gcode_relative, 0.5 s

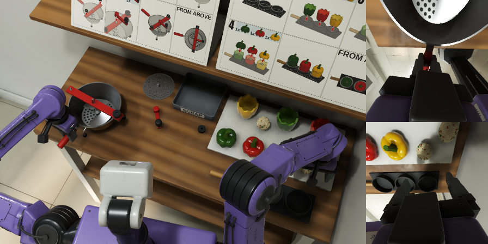R 408 -399 108, 0 0 -100, 0 -100 0, 94. L 394 372 83, 0 1 -100, -33 -94 -1, 20. Base. Camera -131 -185 1268, 48 15 -87, 22 -97 -4

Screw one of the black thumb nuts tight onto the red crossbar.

T2 G91 G1 X-0.2 Y-0.7 Z0.0 A0.0 B-0.2 C0.4 S36.2
